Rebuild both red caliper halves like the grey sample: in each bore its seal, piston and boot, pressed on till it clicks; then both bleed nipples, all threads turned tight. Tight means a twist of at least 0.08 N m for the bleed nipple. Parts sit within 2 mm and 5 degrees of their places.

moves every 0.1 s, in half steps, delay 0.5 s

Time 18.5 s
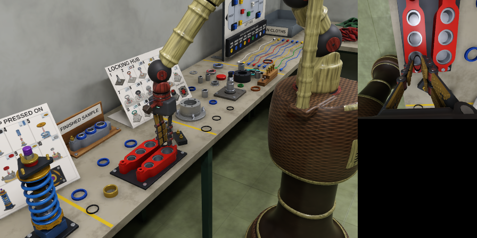C529 R481675530500600500418500558021e552530548

R505498504
hold
hold
hold
R506506494
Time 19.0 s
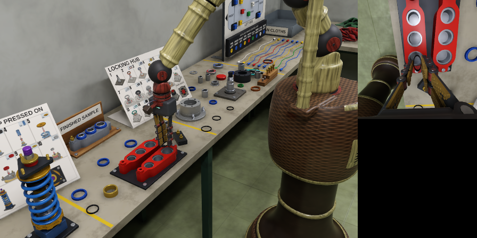C529 R481676530500600501418500558021e552530548

R505514490498500501500
R504512491
R503504493
hold
hold
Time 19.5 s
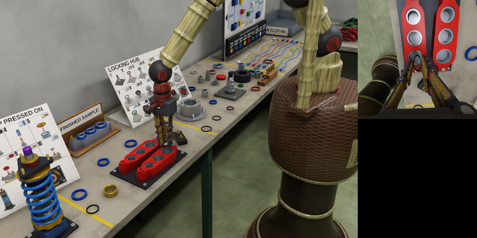C529 R481676530500600500419500558021e552530547

R503496501
hold
R502498499
R502506499
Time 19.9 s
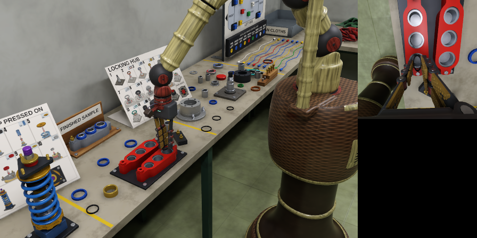C529 R481679528500600500419500558021e551532547

R503514501
R503512501
R503504501501500502528
hold
hold
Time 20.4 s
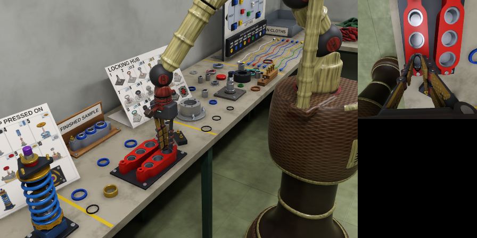C529 R481679528500600500419500558021e550532547

hold
hold
hold
hold
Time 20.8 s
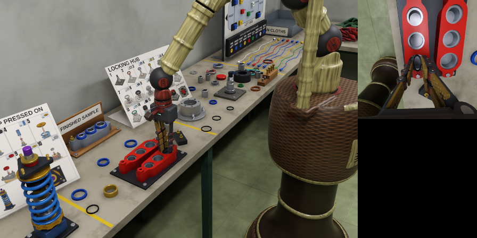C529 R481682528500600500419500558021e550534546

hold
hold
R502492499
R502488499
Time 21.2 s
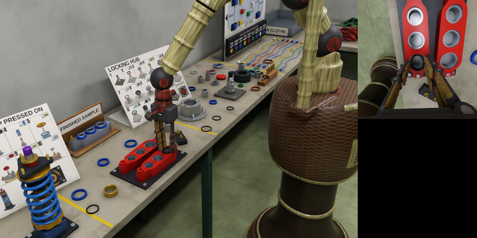C529 R481682528499600500419499558047e550534546

R502488499
hold
hold
hold
R503496501500500500484
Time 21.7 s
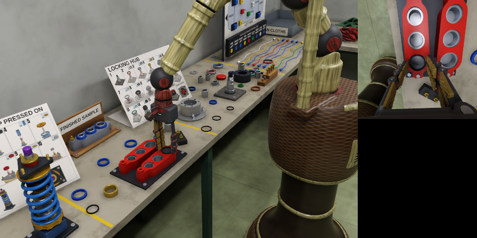C529 R481681528499600500419499558049e550533546

R503498501
R503502501
R503506501
R503510501
R503512501
R504518500
